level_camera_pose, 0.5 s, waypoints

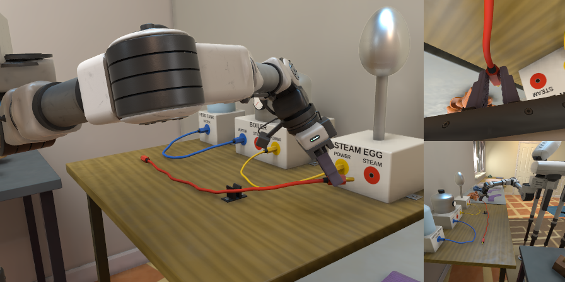R 228 256 711, 49 87 -1, 1 0 100, 19. Base. Camera 345, -1 24 97, 100 5 0
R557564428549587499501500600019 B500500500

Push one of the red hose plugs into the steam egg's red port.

R569569439544587521455500590000
